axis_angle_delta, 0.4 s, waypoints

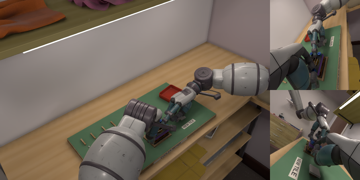R 619 -93 24, 0 61 -79, 2 79 61, 0, tips 44 95 117, 40 136 149, 8 49 80. L 587 36 62, 0 0 -100, -60 80 0, 0, tips 23 -44 132, 27 -71 135, 9 -56 79. Base. Camera 135 471 799, 61 -48 -63, -64 -77 -3

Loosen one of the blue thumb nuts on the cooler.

right position: 0.0 -0.2 -1.1; rotation: -0.99 -0.16 0.05 2.5; thumb: 0.0 0.0 0.0; index: -0.2 -2.7 0.7; middle: 0.0 0.0 0.0
left position: -0.1 0.1 0.0; rotation: 0.00 0.00 1.00 8.5; thumb: 0.4 -1.4 -0.7; index: 0.2 1.4 -0.8; middle: 0.0 0.0 0.0
base: 0.0 0.0 0.0
